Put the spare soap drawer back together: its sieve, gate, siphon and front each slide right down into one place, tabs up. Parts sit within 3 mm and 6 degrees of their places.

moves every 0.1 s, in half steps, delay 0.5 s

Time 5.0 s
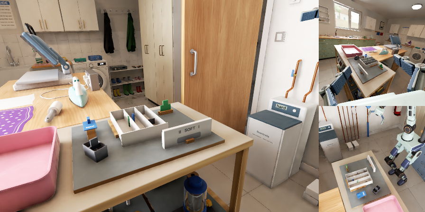C520 R601498380404515524516460590138e633443296

hold
B501502500
B504507500
B509513500
B514520500
B517525500
B520530500
B522533500
B523535500
B523534500
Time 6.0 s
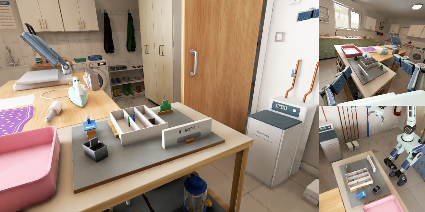C520 R597498380404514524516460590138e630443296

B523533500
B521531500
B518528500
B515522500
B511516500
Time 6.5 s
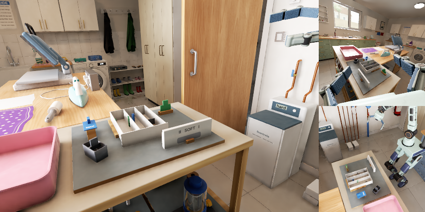C520 R576498380404515524516460590138e610443296

B507510500
hold
hold
B500500500
R498500502
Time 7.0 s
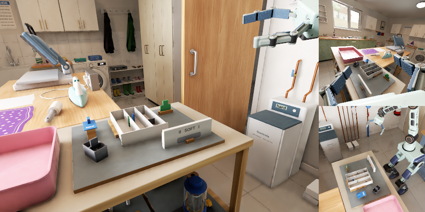C520 R557498381404515524516460590138e589443296

R489502509
R481506521500504498500
R468510534498506498500
R453514547498508496500
R440516560496510496500
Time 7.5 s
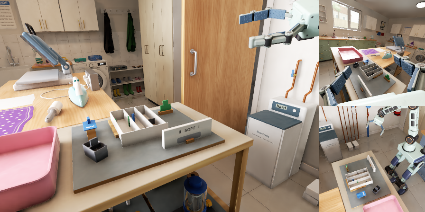C520 R556498381404515524516460590138e588443296

R426518565494512496500
R409522570494514496500
R397526572492518496500
R386528567488520497500
R374532556486520497500e469504520
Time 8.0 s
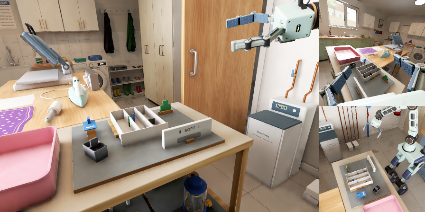C520 R547501389405517528519461590138e587444298

R369538544484522495500e463504520
R362544529480522493500e461504518
R361550511476524493500e459504515
R364556489475522490500
R368564466471522488500
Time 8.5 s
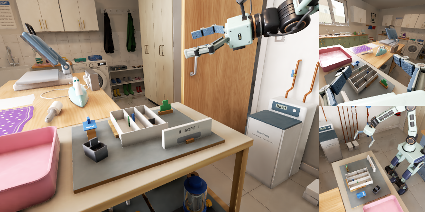C520 R520507407410523538530468590138e584445305

R379568446471520486500
R389572425471518484500
R405574412471516482500
R420572403473514480500
R436566398475510480500
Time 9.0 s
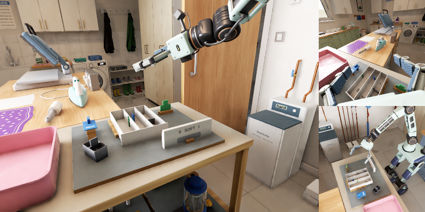C520 R484521411421538548544483588138e574447311

R452560399479508481500
R468552408481508483500
R473544414483506483500e474506496
R484534433487504485500e478504497
R491524449491500489500
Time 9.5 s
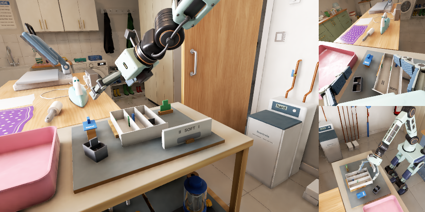C520 R456542386438564545557498582138e560449312

R496516468494500494500
hold
hold
hold
R500500500
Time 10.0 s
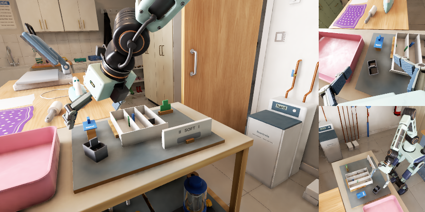C520 R451552367450577539561500579138e554449310

R500502500500500500460
R504514498500502500460
R510530497500506500460
R502544502500504500460
R489546511500502500460
R485542515500502500460
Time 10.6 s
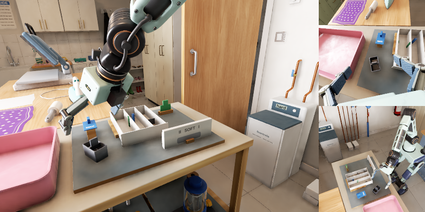C520 R450553364451578538561500579138e553450310

R485530513500500500460
R489520509500500500464
R494514508
R496506502
hold
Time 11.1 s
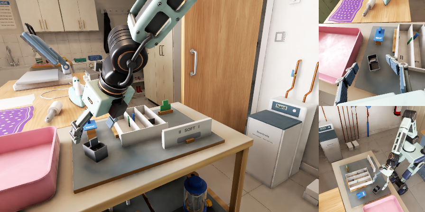C520 R451562365452579539563500577091e548452310

hold
R500500500500500500460
hold
hold
hold
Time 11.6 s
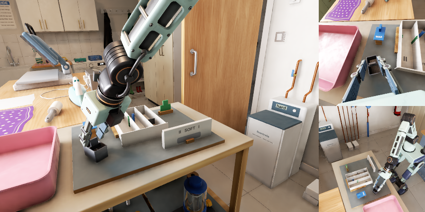C520 R448567367452579539563500577040e543454312

hold
hold
R500480500
R502458500
R502438500
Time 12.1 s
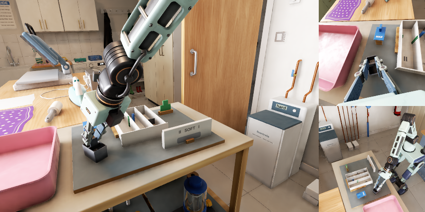C520 R448567367452579539563500577023e542454312

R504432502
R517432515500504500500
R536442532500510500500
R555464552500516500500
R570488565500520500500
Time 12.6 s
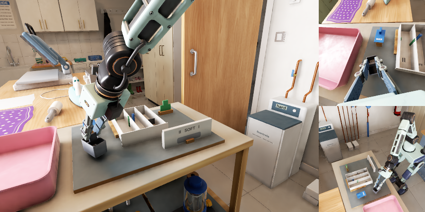C520 R448561367452579539563500577023e546453313

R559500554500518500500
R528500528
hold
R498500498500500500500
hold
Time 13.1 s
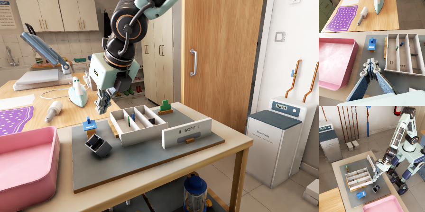C520 R457547375456578544570500571000e556449311

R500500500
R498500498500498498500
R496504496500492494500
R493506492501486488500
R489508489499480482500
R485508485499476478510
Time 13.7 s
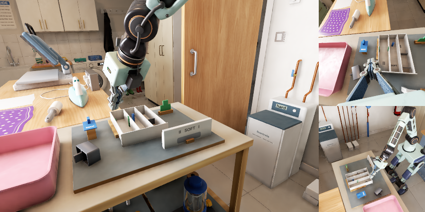C520 R463547381458578546574500567000e559448311

R485510485500474476507
R483510483500472474508
R483510481500470474500
R483510481500470476505
R485510483500472476500
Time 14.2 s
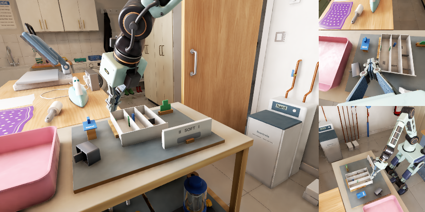C520 R461548379461582542567494574000e558450314

R485510485500472476500
R483510483502472476500
R485508483502472476504
R485508483500472476500
R485510485500472474500
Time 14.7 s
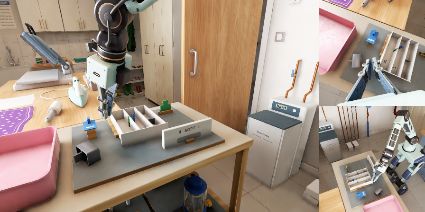C520 R457550374471590533542481589008e554455323

R483510483500472474500
R483510481500472476504
R485510483502472476500
R485510485502472476500
R485510485500472474500
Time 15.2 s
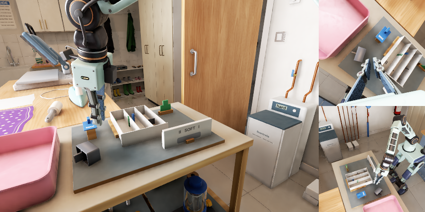C520 R453553370485595528512474596012e545462329

R485508485500472474503
R483508483502472476500
R483508483502472476500
R485510483502472476500
R485510485500472476504
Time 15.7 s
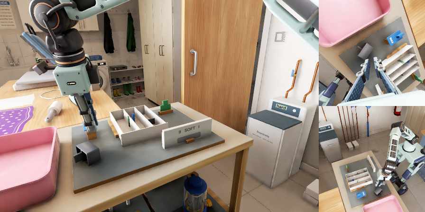C520 R449555365500597526481475595016e533471331

R485508485500472476500
R485510483502472474500
R485510483502472476500
R481514483501474478503
R479524487501480482500
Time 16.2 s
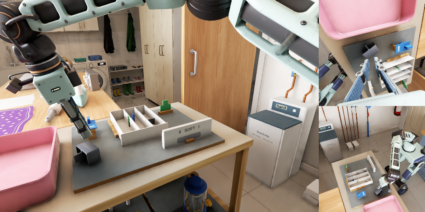C520 R445558361516595529451482585019e520481328

R477534487501486488500
R479534489
R484528493
R490520495500500500500
R494512498
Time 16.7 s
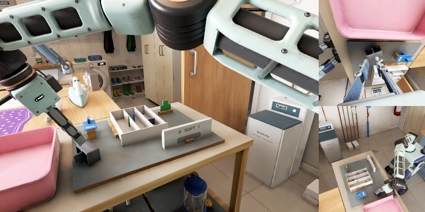C520 R440560357529589535428496570026e507492322

R496506498
R496504500
R498502500
hold
hold
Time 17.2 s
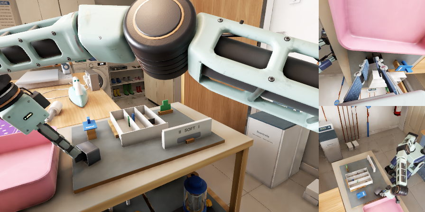C520 R436568354532587537424500565026e500501317

R501514510500502500497
R501528518500502500493
R505532520
R507524512500500500497
R507516508
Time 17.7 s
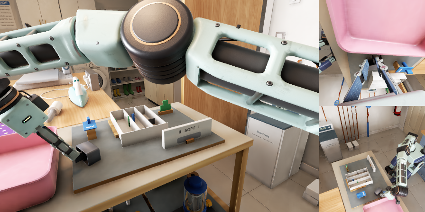C520 R435569354532587537424500565026e500502317

R504512504
hold
R500500500
R500498500500500500482
hold
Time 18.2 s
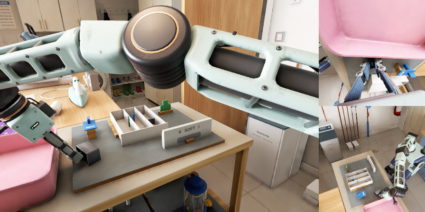C520 R436575357532587536425500566018e500505319

R500500500
hold
hold
hold
R508480502498500504500
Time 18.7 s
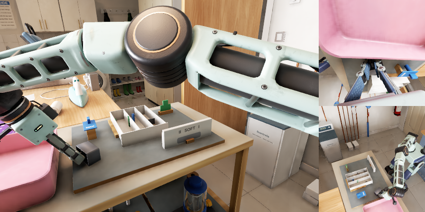C520 R436577358532587536425500566012e500505320

R514458507496502508500
R521438509493504510500
R523432509491504509500
R529428514489504513500
R535430520485504517500
R542446533481506523500
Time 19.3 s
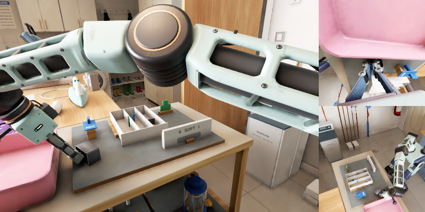C520 R437575358531588536425500566005e502503321

R544468539478506527500
R547484543478508529500
R545492543478508529500e598464542
R545494545476508529500
R547494547476508529500
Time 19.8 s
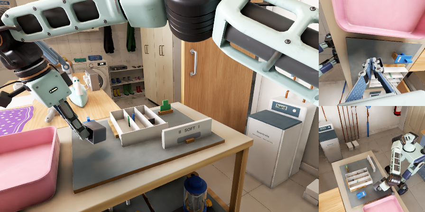C520 R444557362521594527427497568005e516486329

R547496547478508531500
R545496545478506531500e597510544
R545496545478506529500e599534554
R545496545476508529500e599554558
R545496545476508529500e597566556
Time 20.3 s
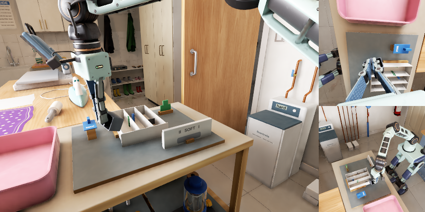C520 R456552373497600507433493574005e542475341

R547494545478506529500e593570546
R547494547478506529500e586578539
R545494545476508529500e576582533
R545496545476508531500e570590528
R545496545478506531500e561590522
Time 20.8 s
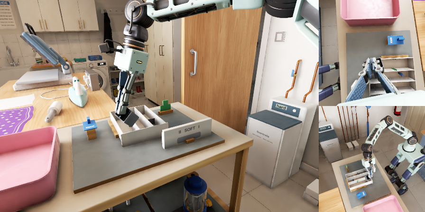C520 R468551385469594487441491580005e568480355

R545496545478506529500e549596517
R542498541478506527500e537586510
R534510532480506525500e530572506
R525518522485506521500e524568504
R515526511489504515500e520566501
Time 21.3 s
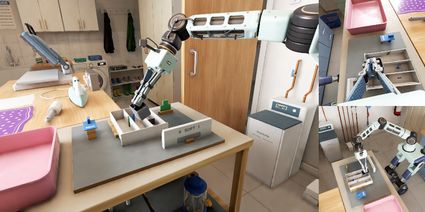C520 R481549398443577472449494586005e591501365

R510526507493502510500e514552503
R504522502496502506500
R502516502496502504500
R502508500
hold
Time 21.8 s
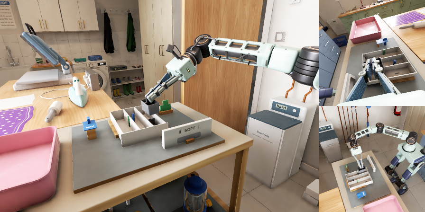C520 R491550407425555463455498589005e601523368

R500502500500500500500
hold
hold
hold
R500502502
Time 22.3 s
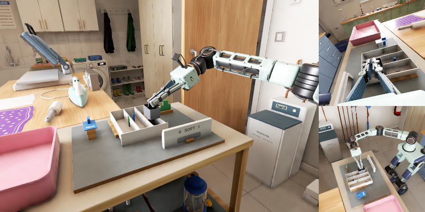C520 R493555408421549462457500590005e603532368

R502506504
R502508504500502498500
R502510504
R502510502
R500512500
R500512500
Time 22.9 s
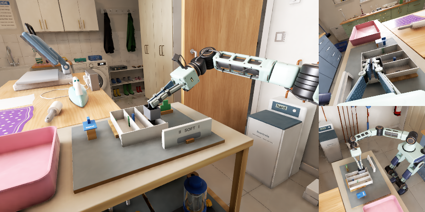C520 R493556409421549462457500590005e603532368

R500512500
R500512500
R500512500
R500510500
R500510500
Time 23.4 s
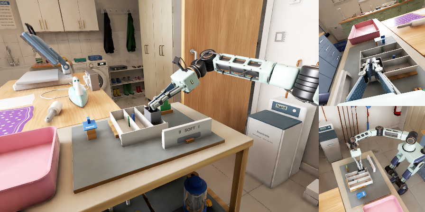C520 R493559409421549463458500591005e603533368

R500512500
R500512500
R500510500
R500510500
R500512500
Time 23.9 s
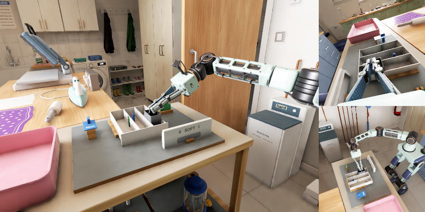C520 R493562409421549463458500591005e604535368

R500512500
R500512500
R500512500
R500512500
R500512500
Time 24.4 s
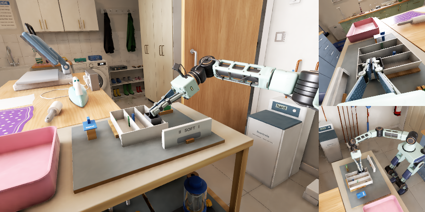C520 R493565409421549463458500591005e604536368

R500510500
hold
hold
R500502500500500500513
hold
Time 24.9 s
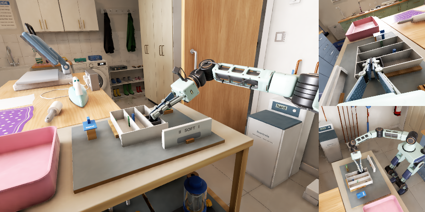C520 R493568409421549463458500591005e604538368

hold
hold
hold
hold
R506478502500504498500
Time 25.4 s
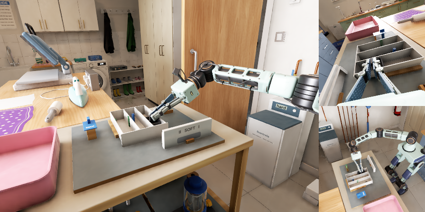C520 R493569409421549463458500591013e604539367

R510456505500510498500
R513442509498518496500
R513446515496526494505
R513462521497532492500
R513484523497536492506
R512496527497538492500
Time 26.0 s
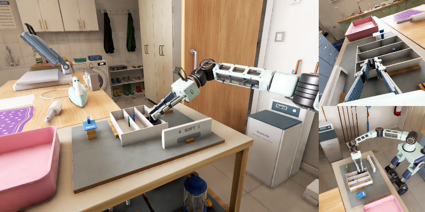C520 R494566410421550465460500592019e604538367

R512494527499536492503
R512494525499536492500
R512496525497536492504
R512496525497536492500
R512494527499538492503e504418476
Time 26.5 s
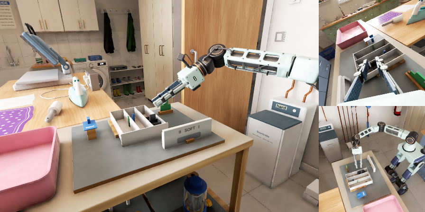C520 R497556414417555486487505599027e615528363

R510494525499538492500
R512494525497538490503
R512494525497536490500
R512496525497536492504
R512496525497538492500
